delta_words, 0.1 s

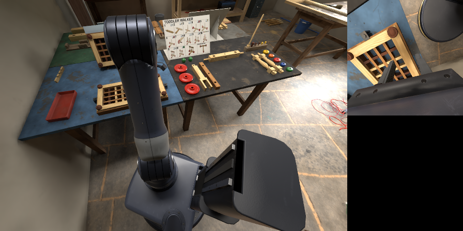R -131 521 571, 0 100 0, 14 0 -99, 53. Base. Head -70 56. Camera 664, 0 83 56, 100 0 0

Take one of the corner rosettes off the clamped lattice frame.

R left 7 down 6 away 13 ccw 15 close 3
